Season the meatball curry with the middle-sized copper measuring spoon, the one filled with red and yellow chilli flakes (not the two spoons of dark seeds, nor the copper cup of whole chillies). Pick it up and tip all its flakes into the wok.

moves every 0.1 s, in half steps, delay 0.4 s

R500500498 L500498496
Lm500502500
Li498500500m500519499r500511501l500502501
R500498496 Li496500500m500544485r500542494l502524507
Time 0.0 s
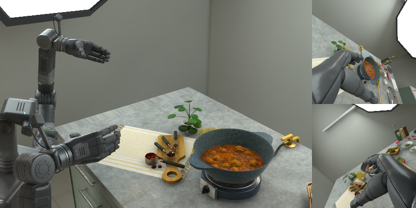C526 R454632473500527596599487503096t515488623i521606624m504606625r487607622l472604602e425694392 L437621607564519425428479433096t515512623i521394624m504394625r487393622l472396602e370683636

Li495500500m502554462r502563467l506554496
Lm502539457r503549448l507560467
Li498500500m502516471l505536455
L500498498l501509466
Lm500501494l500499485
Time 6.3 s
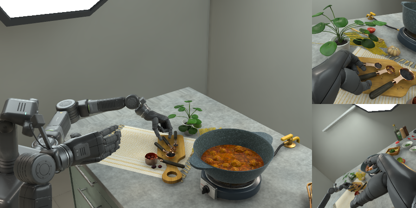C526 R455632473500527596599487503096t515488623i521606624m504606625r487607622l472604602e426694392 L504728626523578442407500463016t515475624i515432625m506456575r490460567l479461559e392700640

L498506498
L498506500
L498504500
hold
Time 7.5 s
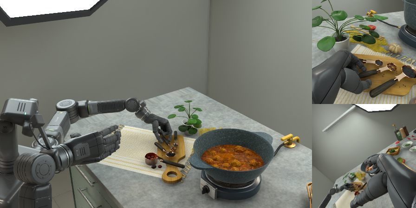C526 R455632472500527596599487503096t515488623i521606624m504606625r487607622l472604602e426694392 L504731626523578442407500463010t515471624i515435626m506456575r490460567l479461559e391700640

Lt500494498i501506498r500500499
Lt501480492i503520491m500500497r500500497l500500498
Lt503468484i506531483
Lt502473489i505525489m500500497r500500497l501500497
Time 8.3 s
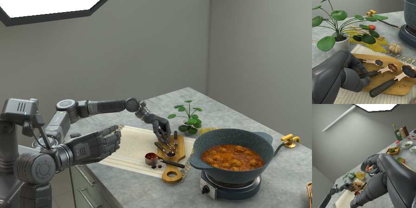C526 R455632473500527596599487503096t515488623i521606624m504606625r487607622l472604602e426694392 L504731626523578442407500463002t516466624i516442625m506456572r490460563l479460557e391700640

Lm500500497l500500498
Lm500500497r500499497l500499498
hold
Lm500500497l500499498
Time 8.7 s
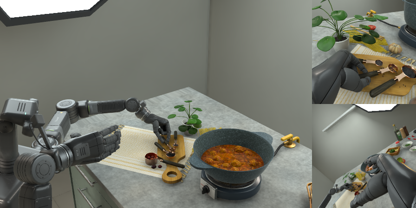C526 R455632473500527596599487503096t515488623i521606624m504606625r487607622l472604602e426694392 L504731626523578442407500463003t516466624i516441625m506456568r490460560l479460554e391700640

Lr499499499
hold
L498494498
L498488498m500499499r500498499e498506500
L500474498e502508500
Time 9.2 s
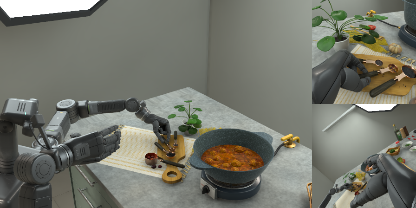C526 R455632473500527596599487503096t515488623i521606624m504606625r487607622l472604602e426694392 L504731626523578442407500463003t516466624i516441625m506456564r490459557l478458551e391700640

L500458496
L506440490500498498500
L512426482
L522414474500498500500
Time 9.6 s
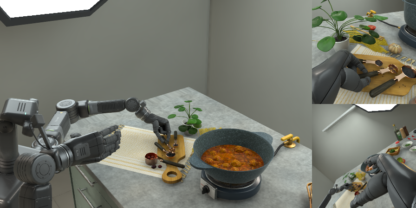C526 R455632473500527596599487503096t515488623i521606624m504606625r487607622l472604602e426694392 L504730626523578442407500463003t515466624i516441626m506455563r490457556l478458551e392701640

L528406466500498500500
L533400460500496500500
L535400458500496500500
L537400459500496500500
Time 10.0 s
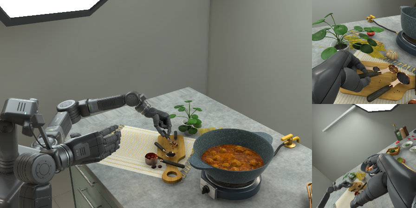C526 R455632473500527596599487503096t515488623i521606624m504606625r487607622l472604602e425694392 L506719624524578442408501462003t515466624i516441626m507455562r490457556l478458551e396700639

L537404459500496500500
L539410453502496498500e578476471
L545422447506498498500e578470467
L551440437512500496500t503484494e575468461
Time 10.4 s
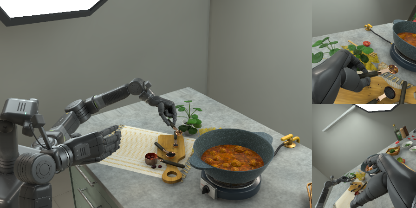C526 R455632472500527596599487503096t515488623i521606624m504606625r487607622l472604602e425694392 L512700617525578442408500460003t515466624i516441626m507455562r490457556l478458551e410699637

L561460427516502496500e577472455
L567474419520504494500e575470451
L571482415522504494500
L569484413522504494500
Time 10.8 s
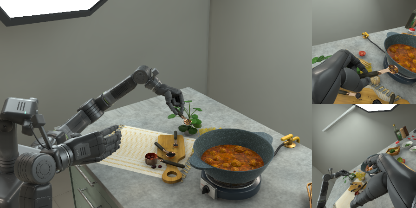C526 R455632473500527596599487503096t515488623i521606624m504606625r487607622l472604602e425694392 L521684608527579445409501458003t515466624i516441626m507455562r490457556l478458551e425694630

L569486413522504494500t502481494i503519492
L567486417522504494500t502483494i503517493
L561488425520504494500t502480493i503521491
L549490441516502494500t503476490i503524488
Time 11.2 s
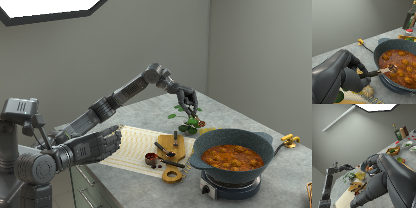C526 R455632472500527596599488503096t515488623i521606624m504606625r487607622l472604602e425694392 L535680593528585455408509461003t516466624i516442625m507455562r490457556l478458551e440688620

L533492458512502496500t503476491i502524489
L516494476t503483494i501516493
L504494488502500498500
hold
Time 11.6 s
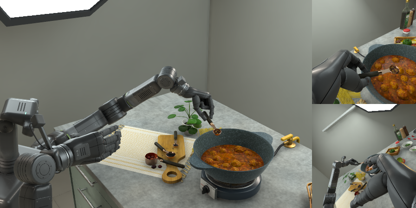C526 R455632472500527596599488503096t515488623i521606624m504606625r487607622l472604602e425694392 L550678577529590468408518466003t516466624i518442625m507455562r490457556l478458551e451684607

hold
hold
L498498500
hold
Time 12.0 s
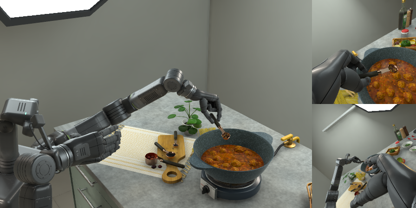C526 R455632472500527596599487503096t515488623i521606624m504606625r487607622l472604602e425694392 L552677574530591470408520467003t516466624i516442625m507455562r490457556l478458551e453682603

hold
L496498500
hold
L498498500
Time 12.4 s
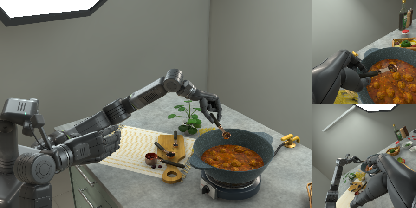C526 R455632472500527596599487503096t515488623i521606624m504606625r487607622l472604602e425694392 L552678574530591470408520467003t516466624i516442625m507455562r490457556l478458551e453683604

hold
hold
L498494496506502498500
L498490494512504498500
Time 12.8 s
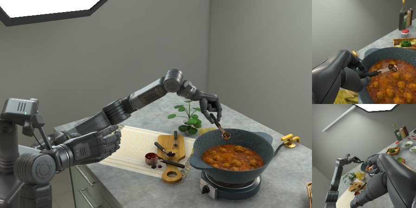C526 R455632472500527596599487503096t515488623i521606624m504606625r487607622l472604602e425694392 L552678574530590470408520467003t516466624i516442625m507455562r490457556l478458551e453683604

L498484490522506496500
L498482488528508494500
L500480484536510493500e500480484
L500480484538512491500
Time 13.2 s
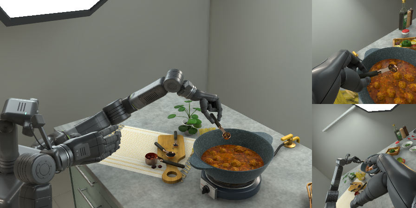C526 R455632472500527596599487503096t515488623i521606624m504606625r487607622l472604602e425694392 L553677574530591473407521469003t516466624i516442625m507455562r490457556l478458551e453682603

L500478482538512491500
L498480480538512491500
L498482478538510493500
L498484478538510493500
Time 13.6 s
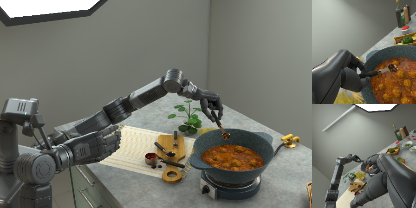C526 R455632472500527596599487503096t515488623i521606624m504606625r487607622l472604602e425694392 L553674572533594491407531480003t516466624i516442625m507455562r490457556l478458551e454679601

L498484478538510493500
L496486478538512491500
L494488476538512491500
L494490474538512493500
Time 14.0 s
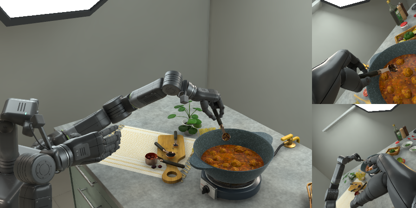C526 R455632472500527596599487503096t515488623i521606624m504606625r487607622l472604602e425694392 L554671569538592513408539497003t516466624i516442625m507455562r490457556l478458551e455676598

L494490474538510493500e500486490
L494492474538510493500
L494492474538510493500
L494494474538512493500
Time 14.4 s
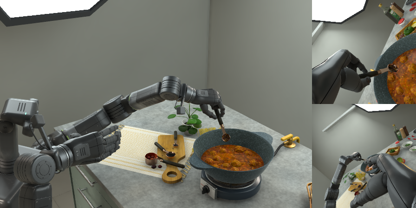C526 R455632472500527596599487503096t515488623i521606624m504606625r487607622l472604602e425694392 L554669565545582535411542517003t516466624i516442625m507455562r490457556l478458551e455675596

L492496474538512493500
L492498474538512491500
L492498474538512491500
L492500474538512493500
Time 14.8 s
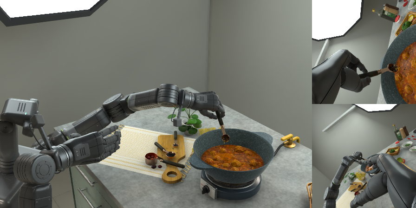C526 R455632472500527596599487503096t515488623i521606624m504606625r487607622l472604602e425694392 L553667561551570550414540532003t516466624i516442625m507455562r490457556l478458551e455673595

L490502476538510493500
L490504474538510493500
L490506476538510493500e498496500
L490508476538512493500
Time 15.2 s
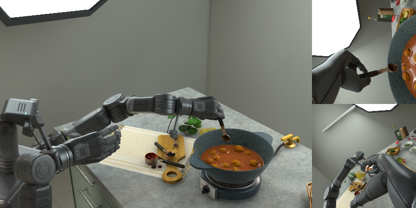C526 R455632472500527596599487503096t515488623i521606624m504606625r487607622l472604602e425694392 L553667557559553561419534548003t516466624i516442625m507455562r490457556l478458551e455674595

L488508478536512493500
L488510480536512493500
L490512482536510493500
L490512484534510492500
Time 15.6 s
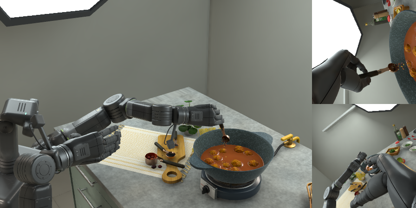C526 R455632472500527596599487503096t515488623i521606624m504606625r487607622l472604602e425694392 L552668552566532568425523562003t516466624i516442625m507455562r490457556l478458551e455673595

L492508488526508494500
L494504492518506496500
L496500496510502498500
L496498498
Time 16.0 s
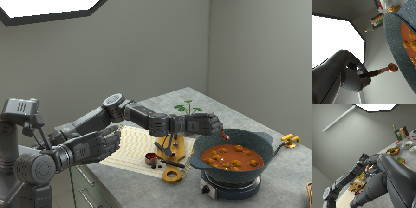C526 R455632472500527596599487503096t515488623i521606624m504606625r487607622l472604602e425694392 L550670548572512568431510571003t516466624i516442625m507455562r490457556l478458551e455674596

hold
hold
hold
L494494508494498500500
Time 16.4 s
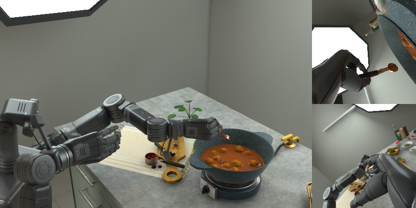C526 R455632472500527596599487503096t515488623i521606624m504606625r487607622l472604602e425694392 L550670547574505568432505573003t516466624i516442625m507455562r490457556l478458551e455675597

L490490518488498502500
L481484536478494506500e484492522
L475480550470492508500
L471478562464490509500
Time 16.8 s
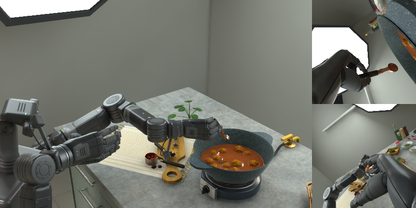C526 R455632472500527596599487503096t515488623i521606624m504606625r487607622l472604602e425694392 L550670547573506568432506573003t516466624i516442625m507455562r490457556l478458551e455675597

L471480566462490509500
L469480566460488509500
L469482566460488509500
L469482566462488509500
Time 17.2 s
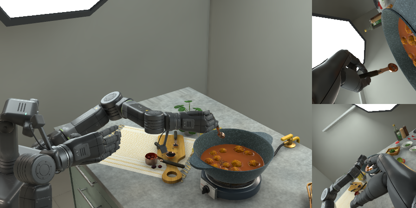C526 R455632472500527596599487503096t515488623i521606624m504606625r487607622l472604602e425694392 L546668556570521569428516568003t516466624i516442625m507455562r490457556l478458551e451674602

L469484568462490509500
L467486568462490509500e467502536
L467488570460488511500
L467490570460488511500
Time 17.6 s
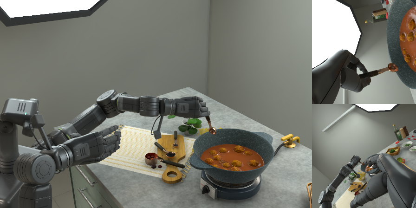C526 R455632472500527596599487503096t515488623i521606624m504606625r487607622l472604602e425694392 L540665569562544565422528556003t516466624i516442625m507455562r490457556l478458551e445675610

L467492568462490509500
L467496570462490509500
L465496569462488509500
L465502567462488509500
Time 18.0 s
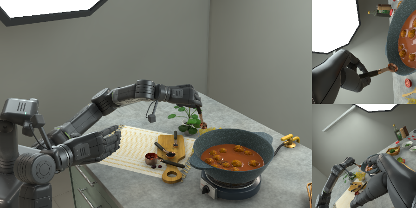C526 R455632472500527596599487503096t515488623i521606624m504606625r487607622l472604602e425694392 L533664582554564554416536542003t516466624i516442625m507455562r490457556l478458551e439677617

L467508564462488509500
L471522558460490509500
L473536552460490509500
L475550548462490511500
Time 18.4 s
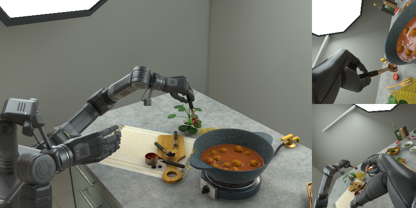C526 R455632472500527596599487503096t515488623i521606624m504606625r487607622l472604602e425694392 L526665595547579539412539525003t516466624i516442625m507455562r490457556l478458551e433680623

L477556544462488511500
L477560542462488509500
L477562542462488509500
L475564540462490509500
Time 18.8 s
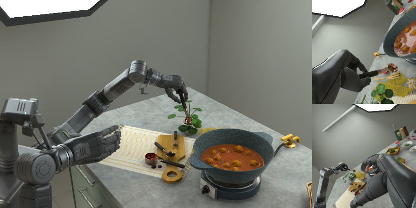C526 R455632473500527596599487503096t515488623i521606624m504606625r487607622l472604602e425694392 L521672605539590519408538508003t516466624i516442625m507455562r490457556l478458551e426686629

L475566538460490509500
L473568536460490509500
L474568534462490509500
L474570534462490509500
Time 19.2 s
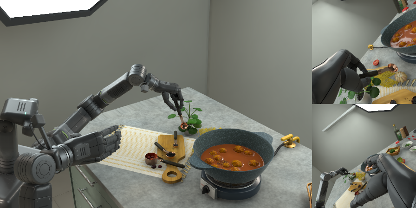C526 R455632473500527596599487503096t515488623i521606624m504606625r487607622l472604602e425694392 L517685613532595497406532492003t516466624i516442625m507455562r490457556l478458551e418693634

L474570532462490509500
L472572530460488509500
L472572528460488509500e452522511
L472574526462490509500e456522509
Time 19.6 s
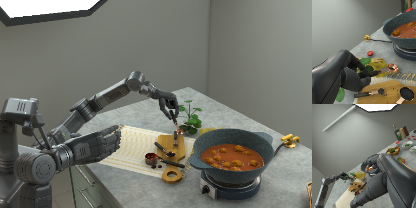C526 R455632473500527596599487503096t515488623i521606624m504606625r487607622l472604602e425694392 L512699619527593474405522478003t516466624i516442625m507455562r490457556l478458551e408699637

L474572524466492510500e462520507
L480570516474494508500e468514506
L486566510484494504500e474510504
L492556504492498502500e484506504
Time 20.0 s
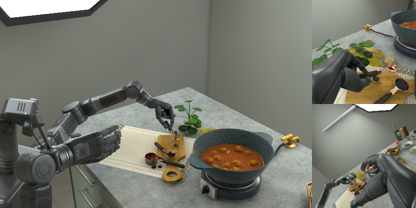C526 R455632472500527596599487503096t515488623i521606624m504606625r487607622l472604602e426694392 L507714624525584452406508466003t516466624i516442625m507455562r490457556l478458551e398703639

L496544500e490504502
L498526498500500500500e496502502
L498514498e498502502
hold
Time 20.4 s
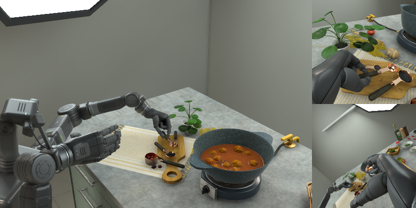C526 R455632473500527596599487503096t515488623i521606624m504606625r487607622l472604602e426694392 L504728626524578441407500463003t516466624i516442625m507455562r490457556l478458551e392705640

hold
hold
Lt501483494
hold
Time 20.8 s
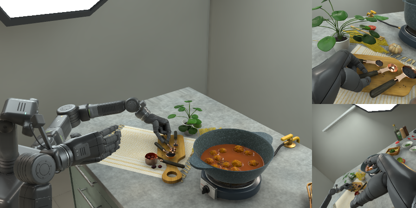C526 R455632473500527596599487503096t515488623i521606624m504606625r487607622l472604602e425694392 L504731626524578442407500462003t516466624i516442625m507455562r490457556l478458551e392706640

L498496496
hold
hold
hold
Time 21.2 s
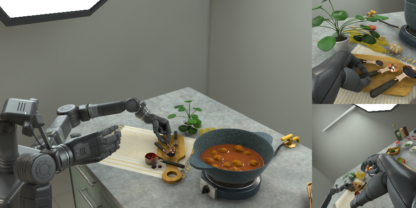C526 R455632473500527596599487503096t515488623i521606624m504606625r487607622l472604602e425694392 L504731626524578442407500462003t516466624i516442625m507455562r490457556l478458551e392706640

Lt502487496i502513495
Lt500496499i500504499
Lt500501500i500499500
Lt500501500i500499500
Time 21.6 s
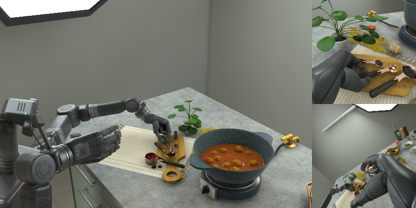C526 R455632473500527596599487503096t515488623i521606624m504606625r487607622l472604602e425694392 L504731626524578442407500462003t516466624i516442625m507455562r490457556l478458551e392706640

Lt500502500i500499500
Lt500502500i500498500
Lt500506500i500494500m500500502r500501501l500501501
Lt500506500i500493500m500503504r500501502
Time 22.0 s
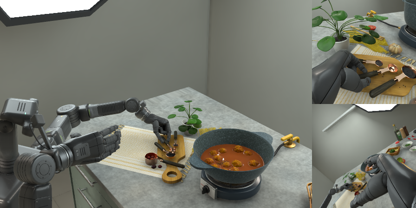C526 R455632473500527596599487503096t515488623i521606624m504606625r487607622l472604602e425694392 L504731626524578442407500462006t516468624i516439625m507455562r490457556l478458551e392706640

Li499495500m500501505r500502506l501502505
Lm500500506r500501504l501501504
L498496498m500500506r500503504l501502504
L498488498m500500505r500502504l500500504
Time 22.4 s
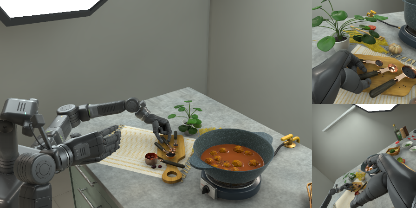C526 R455632473500527596599487503096t515488623i521606624m504606625r487607622l472604602e425694392 L504731626524578442407500462013t516473624i516434625m507456564r490457557l478459552e392706640

L498478498m500501503
L496460498m500500502l500500502
L492444498r500499501
L480428498r500499501
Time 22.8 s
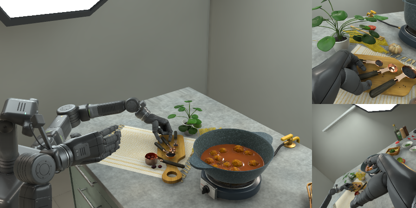C526 R455632473500527596599487503096t515488623i521606624m504606625r487607622l472604602e425694392 L504731626524578442407500462016t515475624i515432625m507457572r490461563l479461557e392706640

L466420496r500499501
L448416497
L436414495t500503500i500497500
L436422495t500508500i500491500e482512502
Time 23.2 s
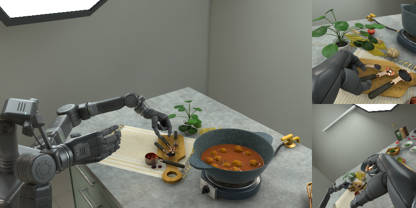C526 R455632473500527596599487503096t515488623i521606624m504606625r487607622l472604602e425694392 L502721625524578442407500462016t515475624i515432625m507457573r490460565l479461559e392705640

L442434495t500513500i500486500e486512500
L456452495t500511500e494510500
L470466496m500500501
L486484498
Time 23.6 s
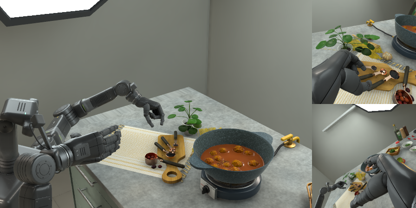C526 R455632472500527596599487503096t515488623i521606624m504606625r487607622l472604602e425694392 L492706625524578442407500462021t515478624i515428626m507457574r490460566l479461559e388706640

hold
hold
hold
hold
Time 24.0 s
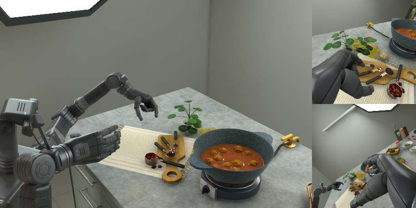C526 R455632473500527596599487503096t515488623i521606624m504606625r487607622l472604602e426694392 L485699624524578442407500462037t515489624i515417625m507457574r490460566l479461559e387708640

hold
hold
hold
hold
